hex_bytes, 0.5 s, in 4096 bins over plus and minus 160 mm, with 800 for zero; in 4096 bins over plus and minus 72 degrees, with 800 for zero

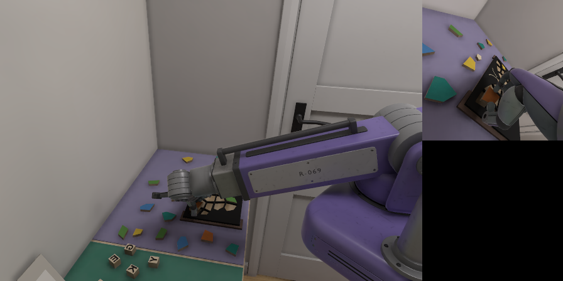R -31 620 696, 17 98 9, 15 -12 98, 8, tips 16 27 104, 18 68 105, 7 32 70, -8 29 64, -17 31 57. Base. Camera 650, 1 47 88, 100 -2 0

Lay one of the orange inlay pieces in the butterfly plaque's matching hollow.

8207E688B7E580B814FFF800800800800800800800800800800800800800800800800800800
